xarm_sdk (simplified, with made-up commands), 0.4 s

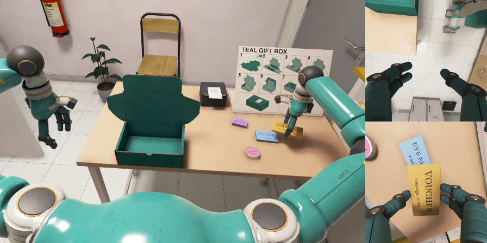R 577 -455 76, 7 -5 -100, 93 -37 8, 55, tips 0 -38 146, 12 34 147, -12 34 146. L 355 321 182, -1 0 -100, -100 -4 1, 54, tips 0 36 146, 12 -35 147, -12 -35 147. Base. Camera -104 -53 667, 75 2 -66, 5 -100 4
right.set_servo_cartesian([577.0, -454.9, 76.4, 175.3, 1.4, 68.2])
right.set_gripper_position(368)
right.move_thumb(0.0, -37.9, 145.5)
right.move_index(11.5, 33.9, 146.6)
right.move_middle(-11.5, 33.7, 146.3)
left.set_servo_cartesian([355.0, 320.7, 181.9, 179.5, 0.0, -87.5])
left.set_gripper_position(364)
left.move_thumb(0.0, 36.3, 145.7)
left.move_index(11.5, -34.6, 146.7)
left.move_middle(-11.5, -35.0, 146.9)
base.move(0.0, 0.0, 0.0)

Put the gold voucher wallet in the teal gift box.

right.set_servo_cartesian([545.1, -353.1, 90.5, 175.9, 1.5, 91.4])
right.set_gripper_position(271)
right.move_thumb(0.0, -33.8, 145.1)
right.move_index(11.5, 30.4, 146.3)
right.move_middle(-11.5, 31.1, 146.1)
left.set_servo_cartesian([355.1, 320.7, 182.0, 179.5, 0.0, -87.5])
left.set_gripper_position(362)
left.move_thumb(0.0, 36.4, 145.6)
left.move_index(11.5, -34.9, 146.7)
left.move_middle(-11.5, -35.2, 147.2)
